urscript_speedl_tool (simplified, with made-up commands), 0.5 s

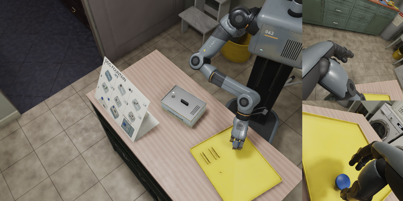R 323 1218 567, 0 100 0, -37 0 -93, 53, tips 16 12 124, 27 82 125, 6 82 125, -13 40 66. L 637 889 483, -74 57 -37, -61 -32 73, 96, tips 17 13 122, 29 -106 123, 6 -107 125, -18 -107 121. Camera 1285, -7 82 56, 100 9 0

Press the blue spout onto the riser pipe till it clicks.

right: speedl(in_tool([-0.001, -0.003, 0.064, 0.00, 0.02, 0.00]), a=5)
right: rq_move(113)
right: set_thumb([0.000, 0.000, 0.000])
right: set_index([0.000, 0.000, 0.000])
right: set_middle([0.000, 0.000, 0.000])
right: set_ring([0.000, 0.000, 0.000])
left: speedl(in_tool([0.000, 0.000, 0.000, 0.00, 0.00, 0.00]), a=5)
left: rq_move(0)
left: set_thumb([0.000, 0.000, 0.000])
left: set_index([0.000, 0.000, 0.000])
left: set_middle([0.000, 0.000, 0.000])
left: set_ring([0.000, 0.000, 0.000])
